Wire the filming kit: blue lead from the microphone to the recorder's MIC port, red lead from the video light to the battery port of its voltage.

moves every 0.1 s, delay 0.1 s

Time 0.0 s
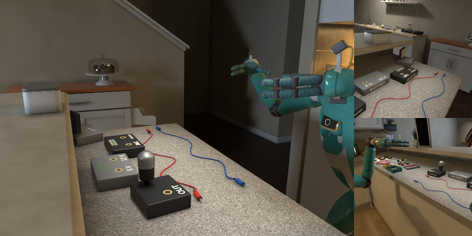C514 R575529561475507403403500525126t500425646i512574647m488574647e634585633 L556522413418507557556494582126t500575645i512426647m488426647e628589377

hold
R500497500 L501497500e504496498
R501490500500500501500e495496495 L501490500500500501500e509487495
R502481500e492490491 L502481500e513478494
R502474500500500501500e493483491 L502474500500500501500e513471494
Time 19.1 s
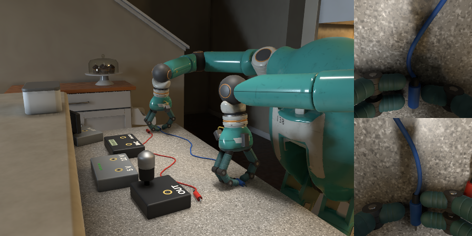C514 R480586536493599514410500457013t500484630i512514631m488514631e523521591 L536586417507599486590500544013t500516629i512486630m488485630e588521376

Rt500504500i500495500m500502500 Lt500496500i500504501m500505500
Rt500504500i500495500 Lt500496500i500504501m500505500
Rt500502498i500498499m500498499 Lt500501500i500504501m500499500
Rt500508494i500493495m500492496 Lt500494496i500505498m500505497
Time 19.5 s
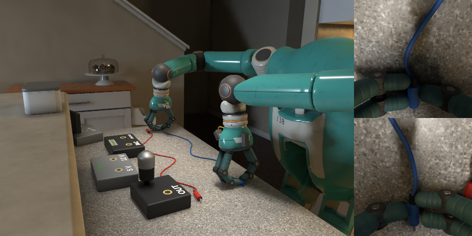C514 R480585536493599514410500457008t500487630i512510631m488515631e523521591 L536586418507599486590500543007t500514630i512489630m488490631e588521376

Rt500514489i500488491m500487493 Lt500487491i500510494m500511493
Rt500516488i500486490m500487492 Lt500481487i500514491m500516491
Rt500516489i500485491m500486493
R500496499t500514491i500487492m500488494 L500497499
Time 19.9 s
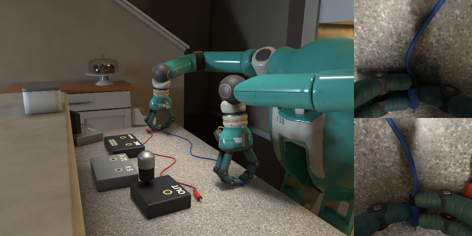C514 R480586536493599514410500457005t500489628i512509631m488512629e523521591 L536586418507599486590500543005t500513629i512491630m488490630e588521376

R499488497t500512493i500488494m500490496 L498489498
R497479493496501499500i500488493 L495479496503498502500t500482488i500514491m500516491
R496474489490505496500m500489495 L492474492510494506500
R495474485484507493500 L490474490516491510500
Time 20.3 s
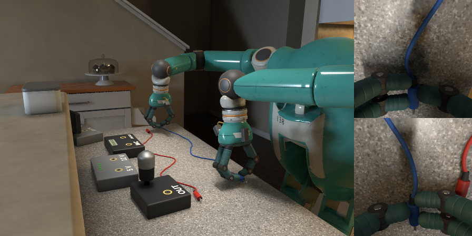C514 R479581534494599511410499457005t500489629i512509631m488512630e523519591 L535581417506599488590500545004t500512629i512491630m488490631e589519376

R494476482481508492500 L489477488519490512500
R493480480480509493500 L488481487519490513500
R493483479480509493500 L487484486518490513500
R493486478479509494500 L486487486517490514500
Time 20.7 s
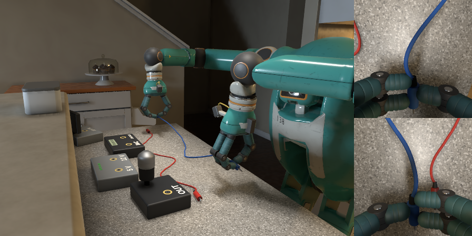C514 R477570526504599485405499469005t500489629i512509631m488512630e524518592 L530571412489598514582501557004t500512629i512491631m488490631e601519367

R493488476478509495500 L485489486517490515500
R493490476479510496500 L486491486516490516500
R493491474478511496500 L485492486515490516500
R493492473477511497500 L484493486515490517500
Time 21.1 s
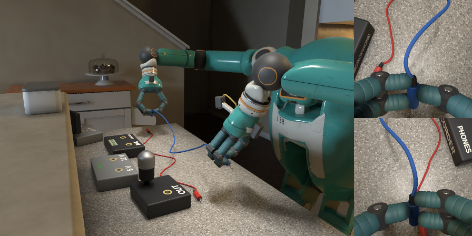C514 R474564515507588454402498482005t500489629i512509631m488512630e525520593 L523565407465587535572502569004t500512629i512491631m488490631e614523361

R492494472477511499500 L484495486515489518500
R492495470477512500500t500515490i500486491m500488493 L484497486513489518500
R492497468477513500500t500513492i500488493m500489495 L483498487512489518500
R491499467477513502500 L481500488512489519500
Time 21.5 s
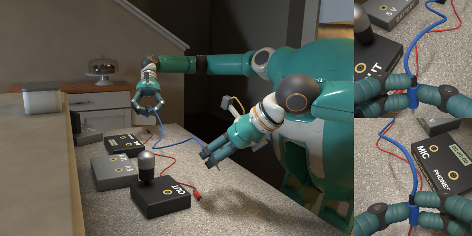C514 R470561502498567426400497500005t500489629i512509631m488512630e527526595 L516562401439566544560503580004t500512629i512491631m488490631e624532358

R490501466477514503500t500515490i500486491m500488493 L480501488511489520500
R490502464477514504500t500516489i500484490m500486492e504532495 L479502488510489520500
R490504463477515506500t500518487i500483489m500484491 L478503489509489520500
R489508462478515507500 L477506490508489520500
